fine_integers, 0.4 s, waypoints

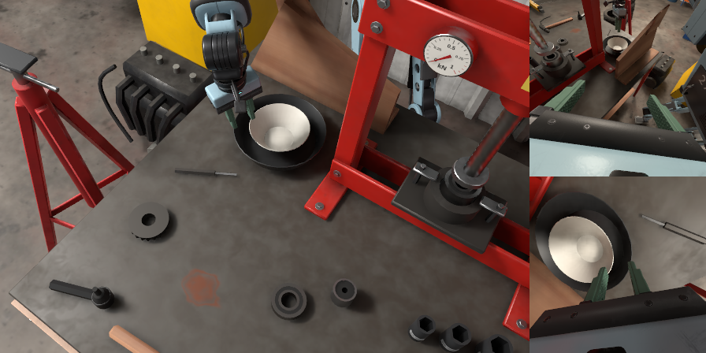R 381 -610 104, 2 15 -99, 31 -94 -14, 36. L 436 21 326, -9 -82 -57, -98 19 -11, 110. Camera 1072 -698 947, -52 11 -84, 18 98 1
38112,-60975,10439,-29586,-4673,-630,3646,43579,2064,32554,14232,-18313,8745,11000

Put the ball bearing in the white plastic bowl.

41143,-62650,10525,-29148,-11152,1040,3645,43595,2066,32548,14227,-18308,8744,11000
